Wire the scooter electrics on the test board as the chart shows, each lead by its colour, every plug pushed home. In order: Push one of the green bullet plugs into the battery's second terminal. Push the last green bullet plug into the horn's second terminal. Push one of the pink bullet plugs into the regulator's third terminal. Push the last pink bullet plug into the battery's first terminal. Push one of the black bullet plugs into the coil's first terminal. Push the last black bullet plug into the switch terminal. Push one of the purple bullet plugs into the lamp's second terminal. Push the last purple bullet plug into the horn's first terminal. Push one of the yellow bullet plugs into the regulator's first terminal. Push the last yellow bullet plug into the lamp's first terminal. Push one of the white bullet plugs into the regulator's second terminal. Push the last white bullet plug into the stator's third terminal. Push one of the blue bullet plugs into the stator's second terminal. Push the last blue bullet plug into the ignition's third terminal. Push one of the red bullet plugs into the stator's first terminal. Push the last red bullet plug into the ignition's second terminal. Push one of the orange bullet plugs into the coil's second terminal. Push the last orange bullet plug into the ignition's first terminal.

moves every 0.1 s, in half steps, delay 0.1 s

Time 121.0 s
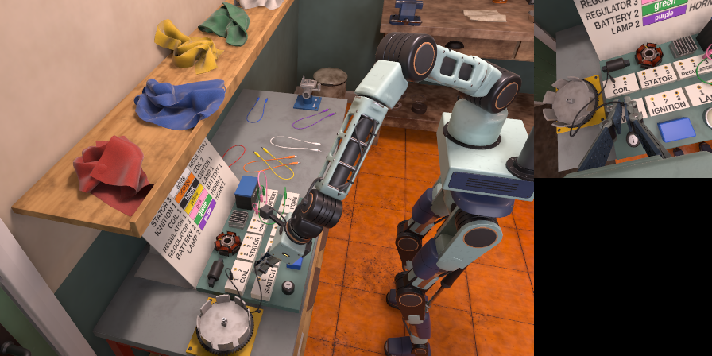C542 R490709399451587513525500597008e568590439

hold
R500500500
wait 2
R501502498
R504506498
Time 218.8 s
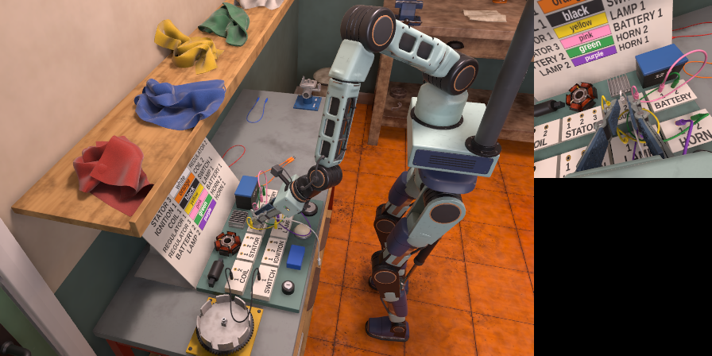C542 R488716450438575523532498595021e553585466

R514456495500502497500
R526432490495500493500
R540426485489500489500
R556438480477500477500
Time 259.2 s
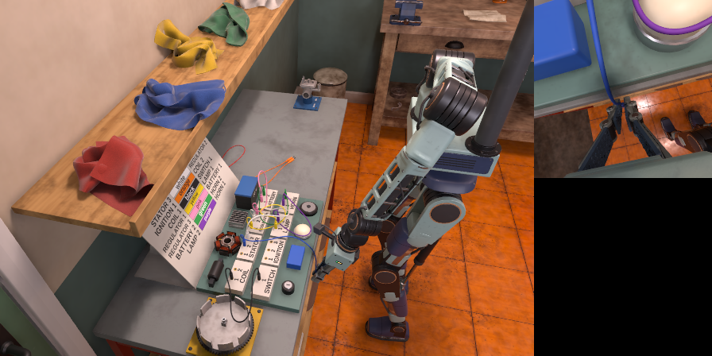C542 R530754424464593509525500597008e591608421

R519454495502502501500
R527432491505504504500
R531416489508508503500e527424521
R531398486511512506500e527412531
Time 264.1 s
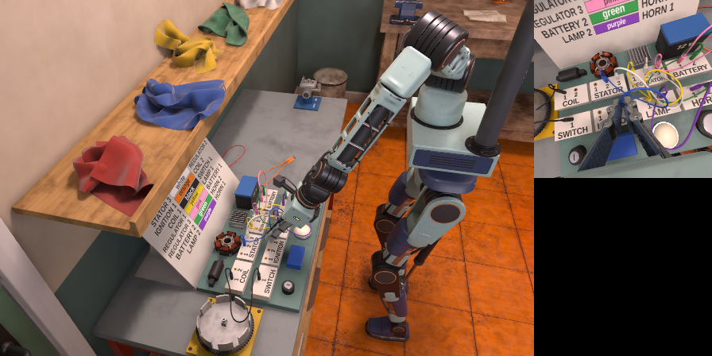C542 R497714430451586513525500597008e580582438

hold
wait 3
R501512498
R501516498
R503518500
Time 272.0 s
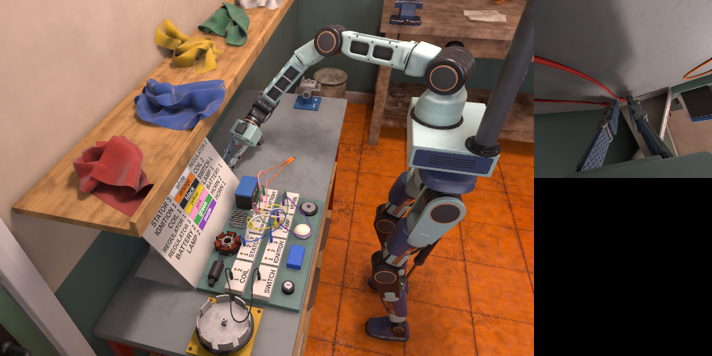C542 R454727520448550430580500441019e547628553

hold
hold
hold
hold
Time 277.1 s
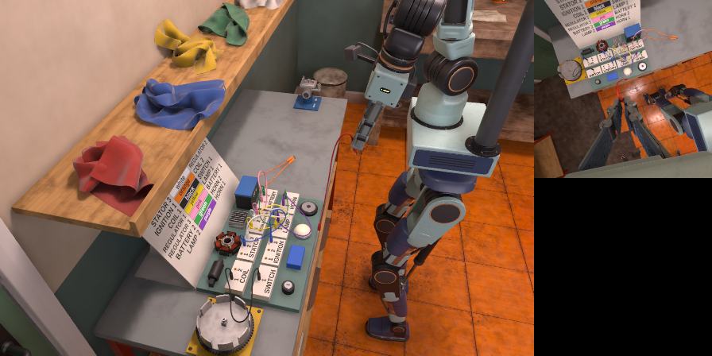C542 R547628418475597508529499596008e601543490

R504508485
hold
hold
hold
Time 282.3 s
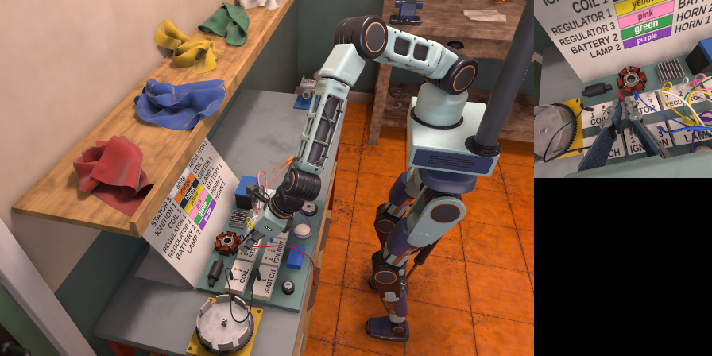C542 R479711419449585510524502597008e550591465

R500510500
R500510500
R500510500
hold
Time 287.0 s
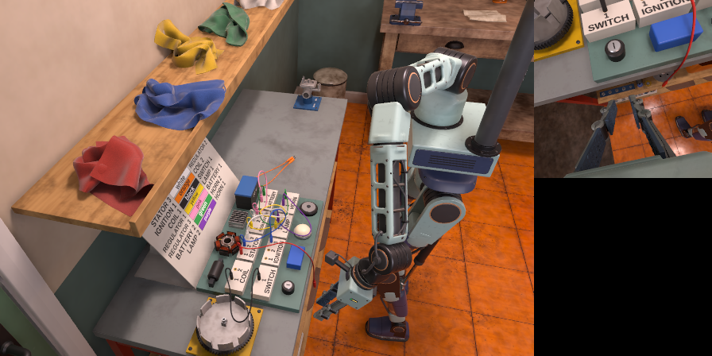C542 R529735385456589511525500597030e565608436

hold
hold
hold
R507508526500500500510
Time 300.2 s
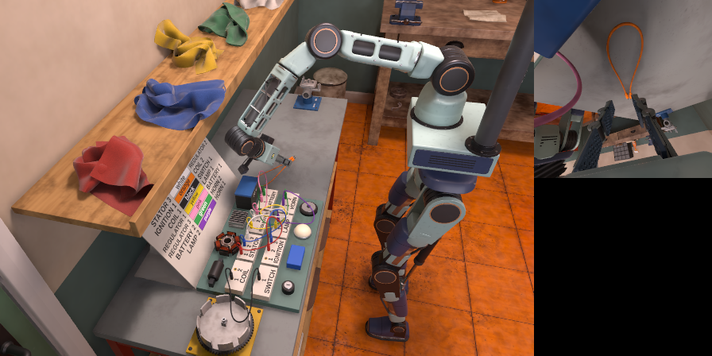C542 R504719518544570556422500562040e533612508

R490516503
hold
hold
hold
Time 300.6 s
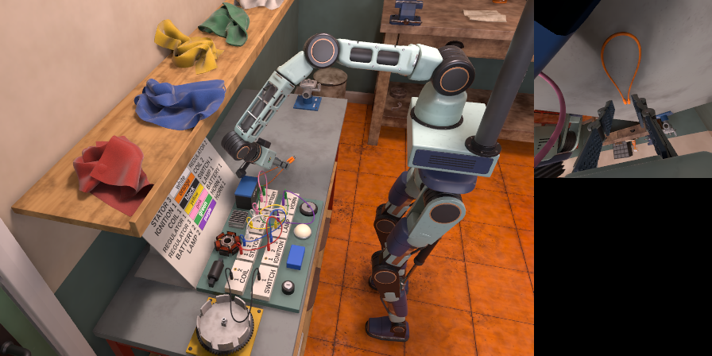C542 R503721519544570556422500562040e533615507

hold
R502502501500500500472
R503504500500498500500
R504506498
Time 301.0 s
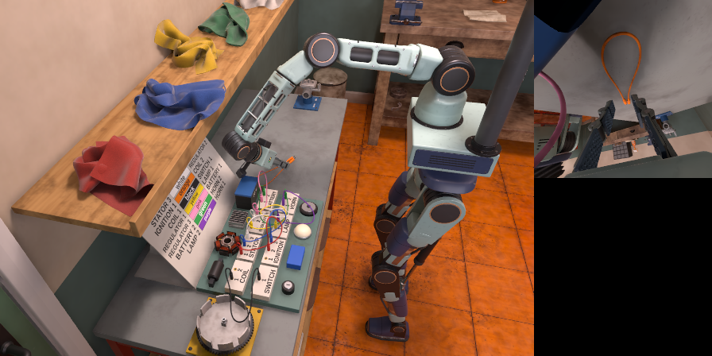C542 R504722519544570557421500561029e533615507

R505506497500498500500
R506508499
R503510502
R502512504
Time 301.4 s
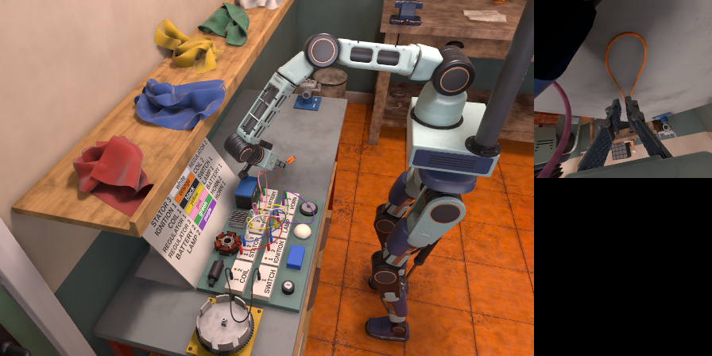C542 R505723518543570557421500561012e533615507

R501510506
R502508504
R502508504
R502510504
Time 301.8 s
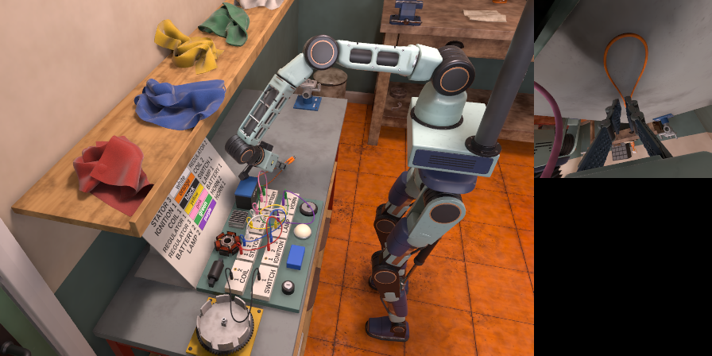C542 R505725519543570557421500561012e533617507

R502510504
R500508503
R500508503
R500508503
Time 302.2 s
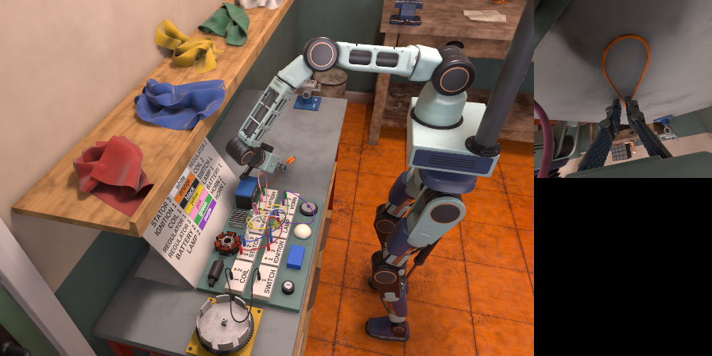C542 R505727520544570557421500561012e533618507

R500500500
hold
hold
hold
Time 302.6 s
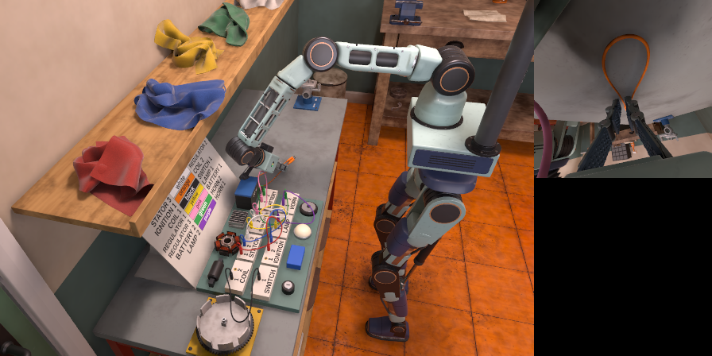C542 R505727520543570557421500561012e533618507

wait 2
R503500505
R509500512500500500504
R514502518
R517502521
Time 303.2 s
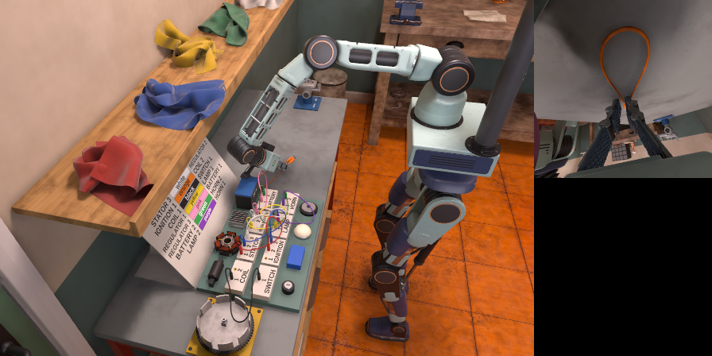C542 R507727522543570557421500561016e533616509

R519502525
R517502526
R519502525
R518502522
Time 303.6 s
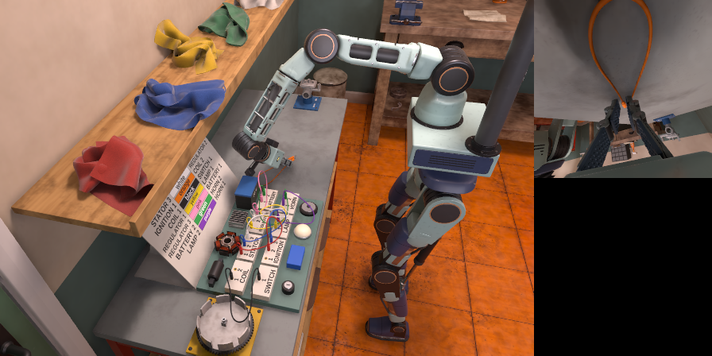C542 R510727527543570557421500561016e534613512

R514502518
R509502515500500500526
R505502509
hold
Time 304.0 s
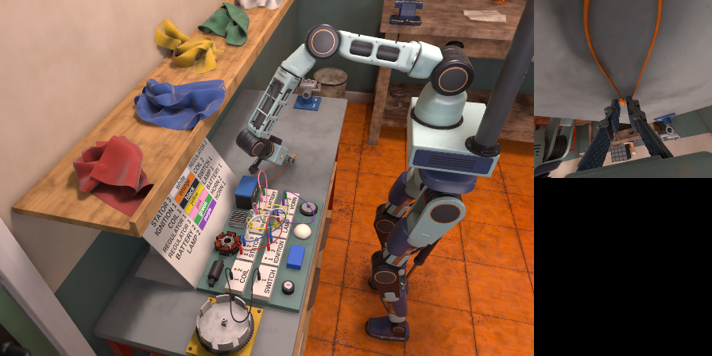C542 R512727530543570557421500561023e534611514

hold
hold
hold
R500502497
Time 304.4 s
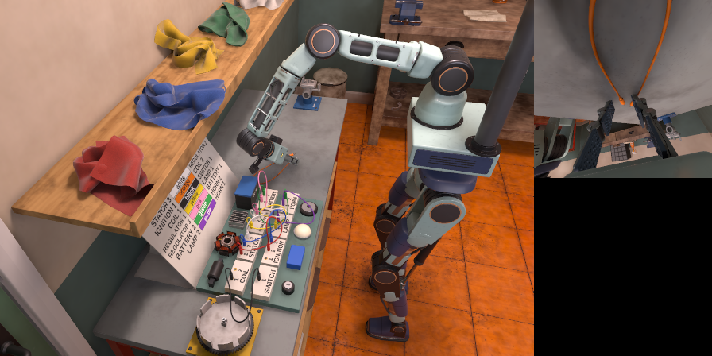C542 R512727530543570557421500561041e534611514

R500496497
R498492496
R497492498
hold
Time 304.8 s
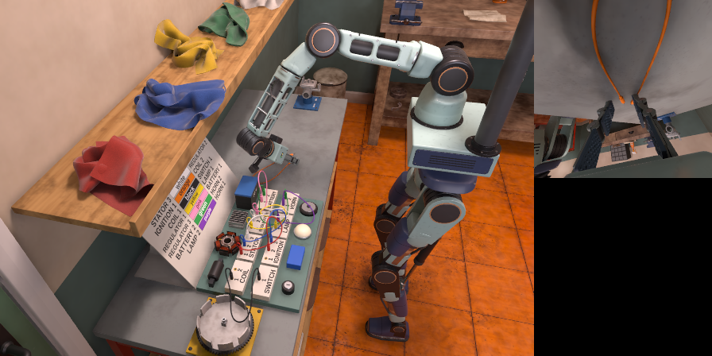C542 R512726530543570557421500561042e535610514

hold
hold
R500500500500498500476
R501500498501498498500
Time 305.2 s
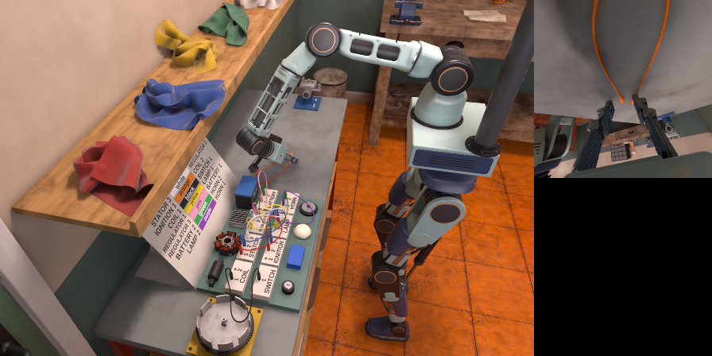C542 R512725530543570557420500560041e535610514

R503502500501498498500
R502506501
R502508504
R502508504
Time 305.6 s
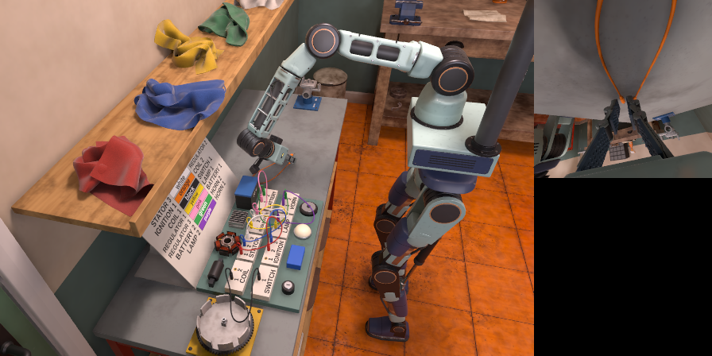C542 R513726530543569558420500560018e534611513

R502508504
R500500500
hold
hold
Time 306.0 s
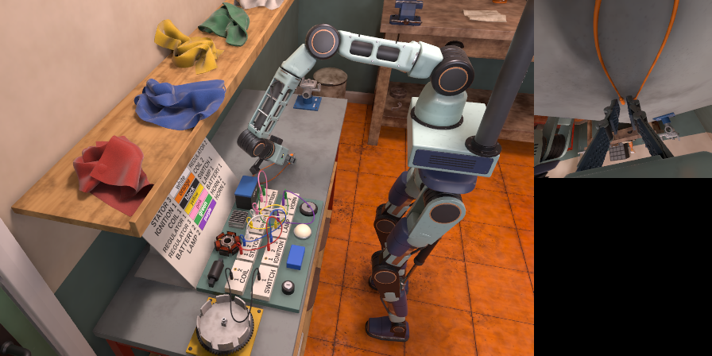C542 R513727530543569558420500560018e534611514

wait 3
R500500500500500500496
R500502500
R500504500500500500484
hold
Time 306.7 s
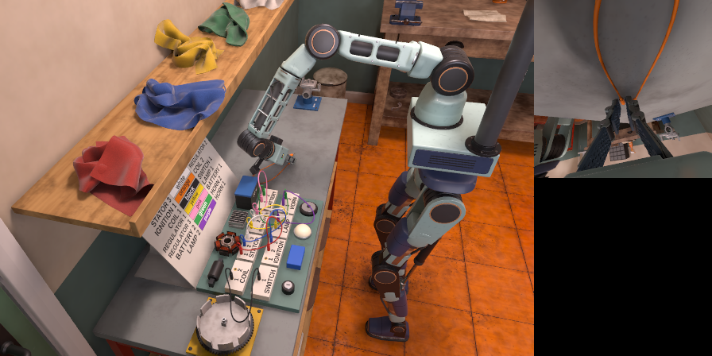C542 R513727530543569558420500560009e534611513

hold
hold
hold
hold
R499480494500498503500
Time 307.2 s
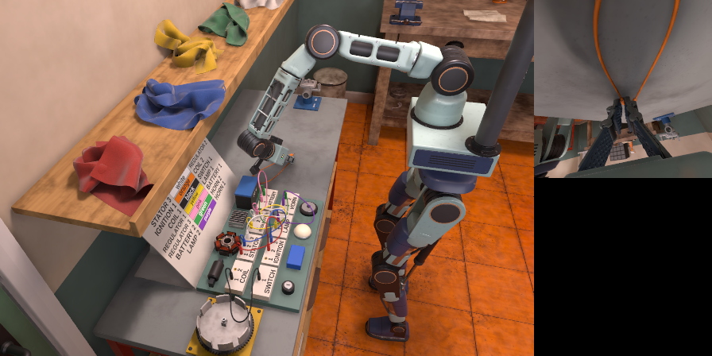C542 R513727530543569558420500560008e534611513

R497452490499494504500
R497424485498490509500
R500408480496486512500
R501394473495484516500
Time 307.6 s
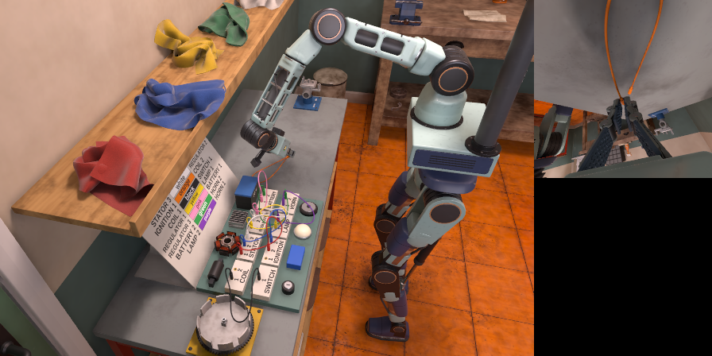C542 R512713527533573560415495553008e539595513

R503384470495482519500e567378499
R507378465494484521500e581380500
R509380466494486521500e589390496
R510382465494490521500e595400493
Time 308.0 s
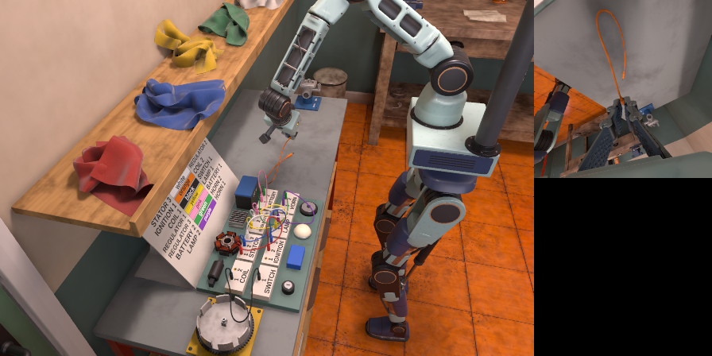C542 R514687520513580559411483542008e557568512

R511382463492492519500
R514382463494498518500
R517382462494504518500
R519382459493510515500
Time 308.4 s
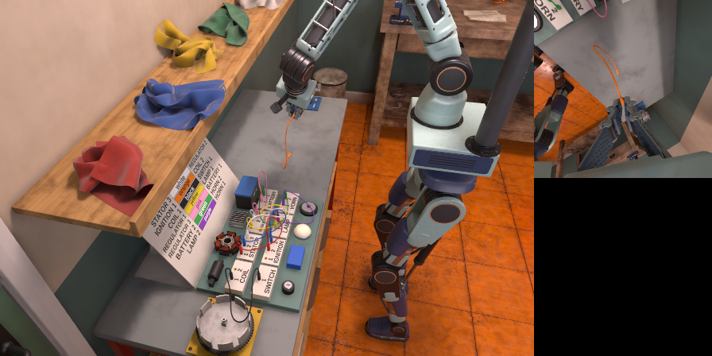C542 R517661512498584555413471541008e580551509

R525384459495516513500
R527388455494524511500
R530390449492532507500
R535398439489542504500
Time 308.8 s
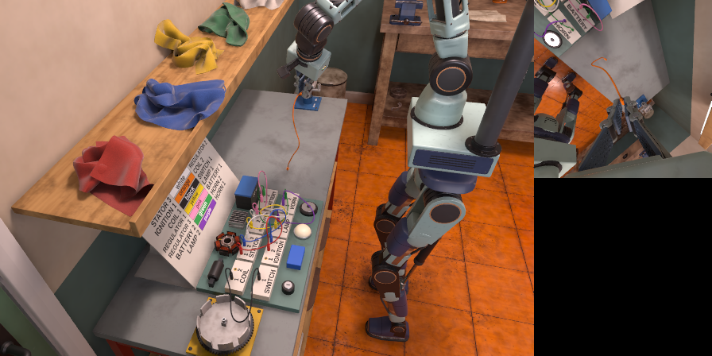C542 R523636502499586551424466556008e596543504

R538410426486548505500
R538428410482550506500
R536446399480550510500
R533466386477548513500
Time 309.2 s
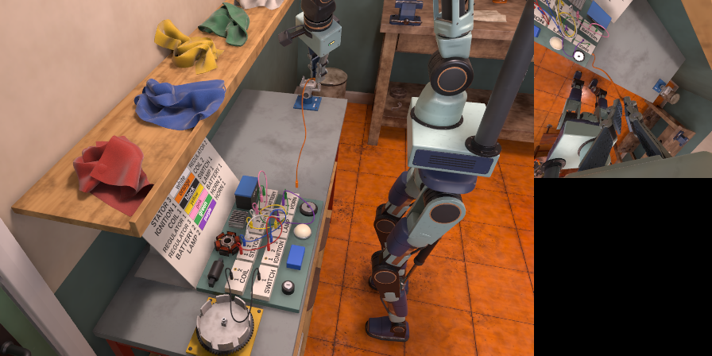C542 R531620484509592538451471582008e600542501

R529482378475544516500
R528494374477538520500
R523504373478534521500
R520512374479530524500
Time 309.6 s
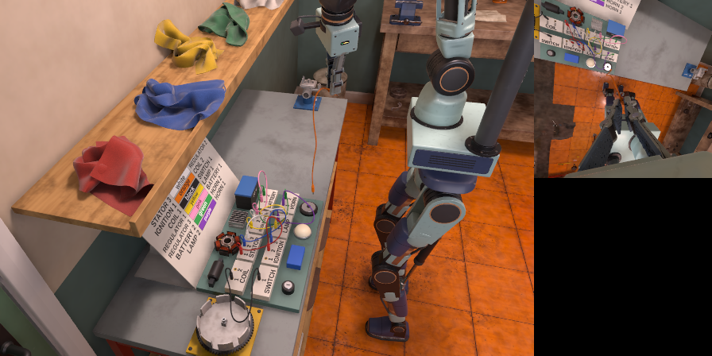C542 R538618457504598520480481596008e603542498

R516518376480526525500
R516524376483522528500
R516528373485520529500
R513530373487518530500
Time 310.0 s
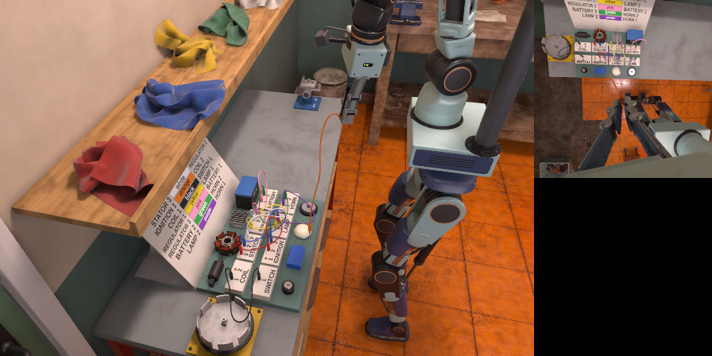C542 R542623431487599510500490599008e603542494

R511530379488516529500
R509528395489512524500e462514465
R507524417491508521500e468516467
R503518441493504515500
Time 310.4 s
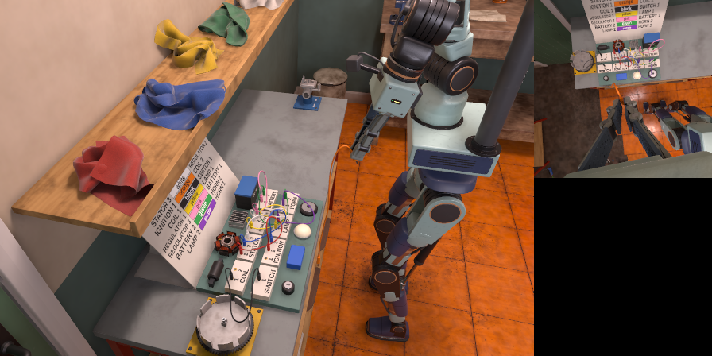C542 R545628409469595506511497599008e595545486

R502512461495502509500
R499506482
R499502494499500502500
hold
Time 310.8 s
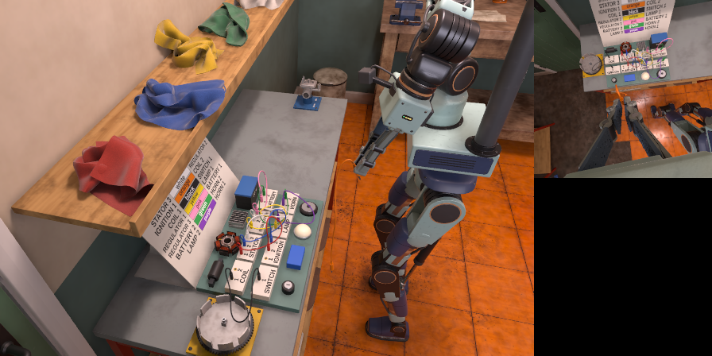C542 R545630403466594504512500599008e594547483

hold
hold
hold
hold
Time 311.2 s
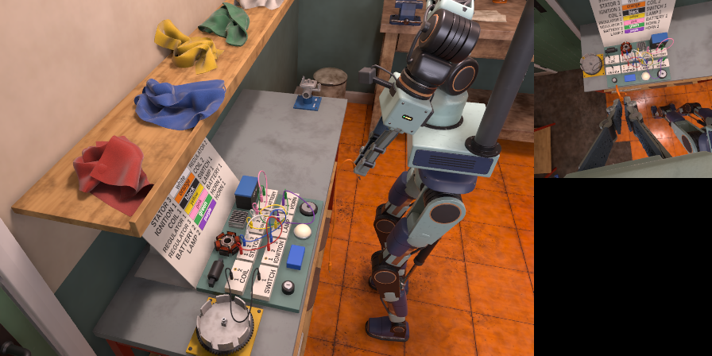C542 R545630403465594504512500599008e594546483

hold
hold
hold
hold
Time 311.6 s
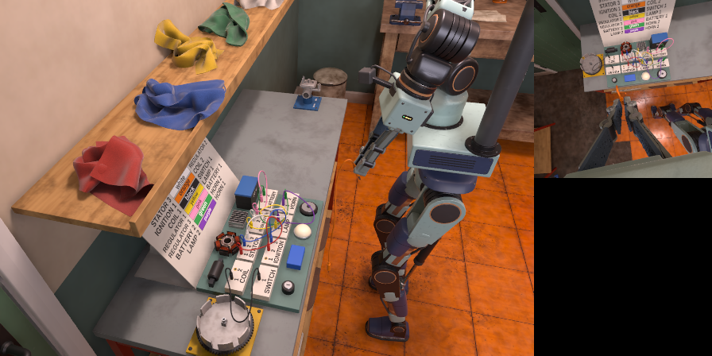C542 R545630403465594504512500599008e594547483

hold
hold
hold
hold
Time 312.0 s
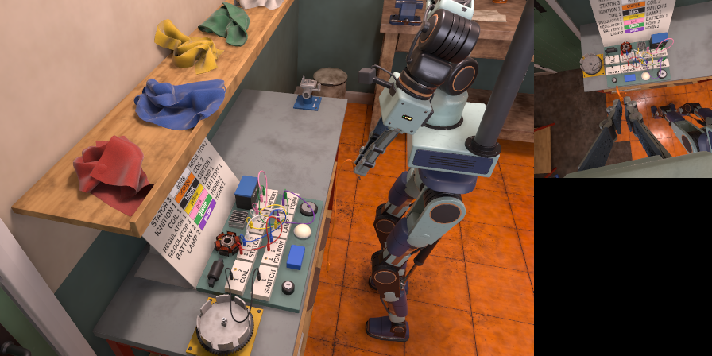C542 R545630403465594504512500599008e594547483

hold
R498518496499506507500
R498538493500512513500
R496558489501518518500
R491570488500522523500
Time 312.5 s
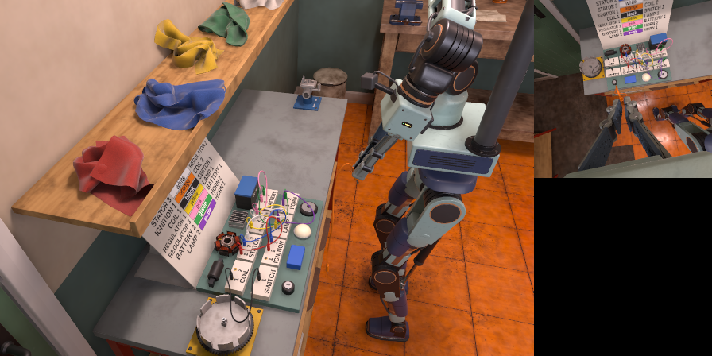C542 R545635402460591507518501598008e592548479

R483588486502526527500
R473602486504526531500
R456608488507524531500
R442604493508520529500
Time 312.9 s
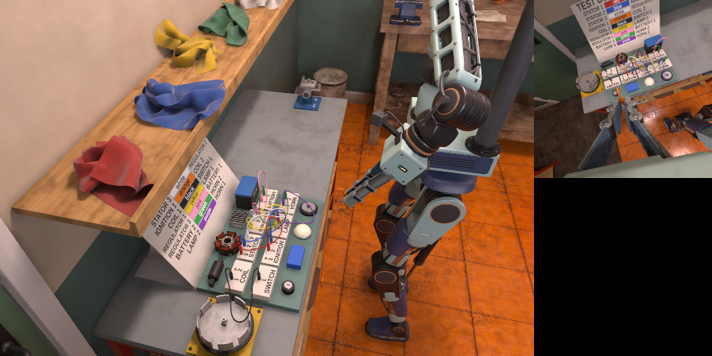C542 R540655400445581518536504593008e586559461

R426596498507516523500e455576424
R412586502506508518500e453574443
R399570509506500512500e456562468
R392556512504494508500e457550487
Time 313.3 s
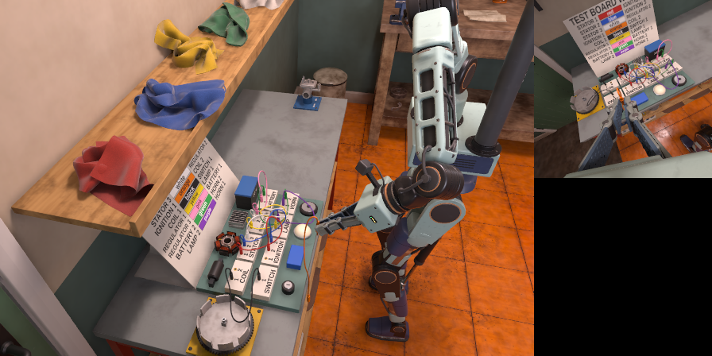C542 R523676399435570529545504589008e576575448

R385546517503490502500
R381540519503486500500
R380538520502484497500
R383542520501482496500
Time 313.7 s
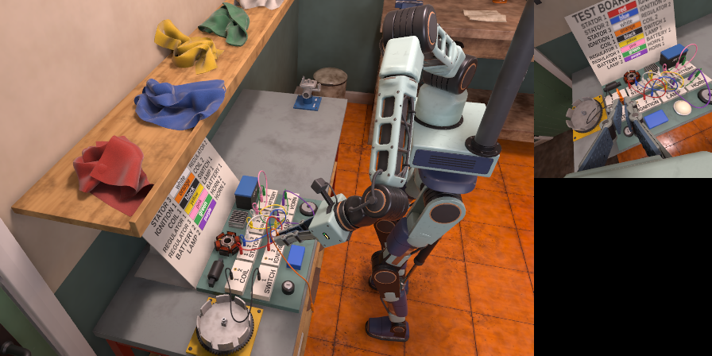C542 R499686402432568527538502592008e566583449

R397558518499482494500
R412574518500486497500
R443578511500490500500e464558500
R473572505500494500500e475552496
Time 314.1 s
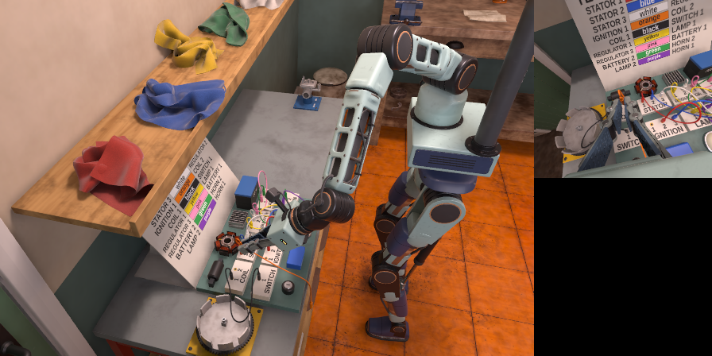C542 R478700406432570521529500596008e557595450

R492552501
R497534500
R498516499
R500506500
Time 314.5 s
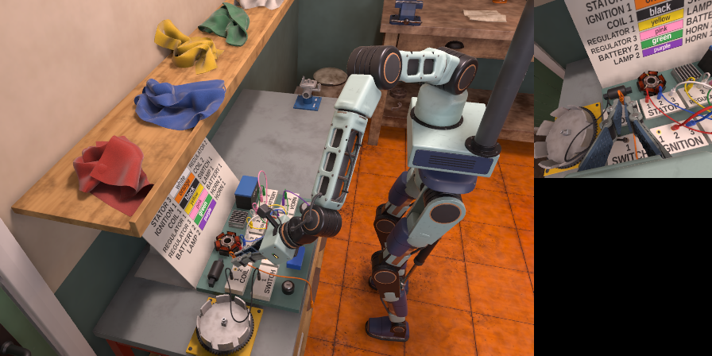C542 R477710406431570519527500596008e555601449

hold
hold
hold
R499506502
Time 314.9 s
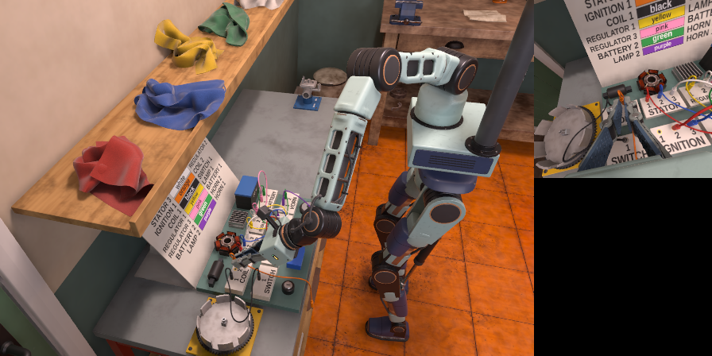C542 R477710406431570519527500596008e555601449

R498512503501500498500
R499512502
R500510500
R500510500
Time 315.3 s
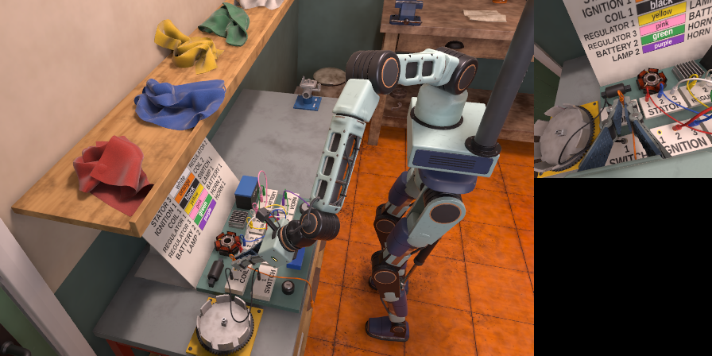C542 R476712406432570520527499596008e555603448

R500510500
R500510500
R500510500
R500510500
